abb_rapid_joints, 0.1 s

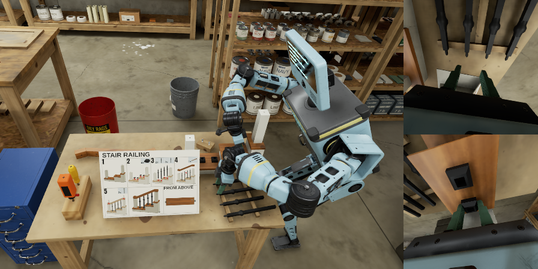R joints 138 13 -106 92 -56 83 71, 437 -17 135, -37 0 -93, -1 -100 0, 31. L joints 129 39 -100 99 83 -78 60, 581 192 100, 18 1 -98, 1 100 1, 44. Torso joints 288. Base. Camera 800 910 1058, -12 -74 -66, -99 11 7
T_ROB_R: MoveAbsJ [138.1,13.2,-106.5,91.6,-55.7,82.8,71.5], vmax, fine, tool0;
T_ROB_R: g_MoveTo 31.1;
T_ROB_L: MoveAbsJ [129.1,38.8,-99.6,98.6,83.0,-78.0,60.4], vmax, fine, tool0;
T_ROB_L: g_MoveTo 44.1;
Set_torso [288.3];
Set_base [0.0,0.0,0.0];

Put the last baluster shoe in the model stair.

T_ROB_R: MoveAbsJ [138.0,13.1,-106.5,91.5,-55.8,82.7,71.5], vmax, fine, tool0;
T_ROB_R: g_MoveTo 44.1;
T_ROB_L: MoveAbsJ [128.7,40.4,-99.1,99.8,83.2,-76.9,55.6], vmax, fine, tool0;
T_ROB_L: g_MoveTo 38.1;
Set_base [0.1,0.0,0.0];
